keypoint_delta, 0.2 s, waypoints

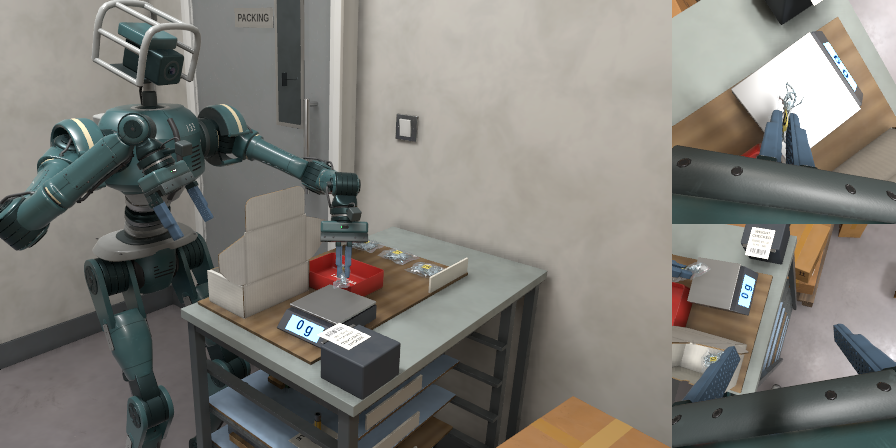R -280 372 1075, 48 86 -14, -27 -1 -96, 110. L 25 546 1238, -1 92 -40, -100 -2 -2, 7. Base. Camera 664, 0 32 95, 100 -2 0

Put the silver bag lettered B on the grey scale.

R500500500 L497529484501496493491495490 B500500500
